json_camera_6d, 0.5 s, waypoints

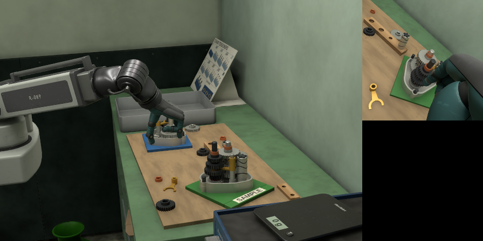R -41 46 1423, -6 90 44, 89 -16 44, 44, tips 15 4 122, 15 90 122, 6 37 86, -9 31 78, -18 33 70. Base. Camera 695, -4 -95 -31
{"arm": {"position": [-0.041, 0.046, 1.423], "rotation": [-0.462, -0.411, 0.786, 0.885, -0.156, 0.438], "gripper": 0.044, "thumb": [0.015, 0.004, 0.122], "index": [0.015, 0.090, 0.122], "middle": [0.006, 0.037, 0.086], "ring": [-0.009, 0.031, 0.078], "little": [-0.018, 0.033, 0.070]}, "base": [0.000, 0.000, 0.000]}

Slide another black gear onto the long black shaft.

{"arm": {"position": [-0.044, 0.212, 1.430], "rotation": [-0.398, -0.545, 0.738, 0.910, -0.134, 0.392], "gripper": 0.044, "thumb": [0.015, 0.004, 0.122], "index": [0.015, 0.091, 0.122], "middle": [0.006, 0.036, 0.087], "ring": [-0.008, 0.031, 0.078], "little": [-0.018, 0.033, 0.070]}, "base": [0.000, 0.000, 0.000]}
